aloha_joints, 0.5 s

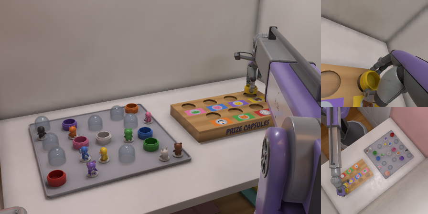R joints 69 86 315 0 -49 0, 387 -839 77, 0 1 -100, 36 -93 0, 43, tips 15 18 122, 24 75 123, 6 76 123, -8 28 65, -17 30 57. Torso joints 641. Base. Camera 60 447 605, 44 -78 -43, -87 -49 0
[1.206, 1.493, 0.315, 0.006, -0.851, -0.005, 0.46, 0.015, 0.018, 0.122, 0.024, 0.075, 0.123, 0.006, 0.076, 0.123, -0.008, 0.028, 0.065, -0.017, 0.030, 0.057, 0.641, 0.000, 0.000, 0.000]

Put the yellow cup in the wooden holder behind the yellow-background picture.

[1.205, 1.477, 0.319, 0.006, -0.835, -0.005, 0.30, 0.017, 0.036, 0.119, 0.022, 0.066, 0.122, 0.006, 0.065, 0.121, -0.008, 0.029, 0.063, -0.016, 0.030, 0.057, 0.641, 0.000, 0.000, 0.000]
